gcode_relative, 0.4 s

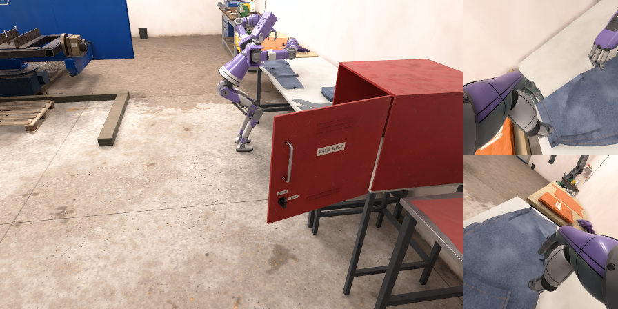R 476 186 911, 0 5 -100, 0 100 5, 54, tips 15 12 124, 21 81 126, 4 81 126, -13 82 122. L 386 439 1051, -11 0 -99, -99 0 11, 52, tips 14 -13 124, 21 -80 126, 4 -80 125, -13 -80 122. Base. Camera -580 -3186 1742, 13 86 -50, 99 -14 0

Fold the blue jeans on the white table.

T1 G91 G1 X-6.7 Y-24.8 Z31.4 A-2.9 B0.3 C-0.1 S54.0
T1 M100 (ring) 0.0 -1.2 0.0
T2 G91 G1 X0.0 Y0.0 Z0.0 A0.0 B0.0 C0.0 S52.5
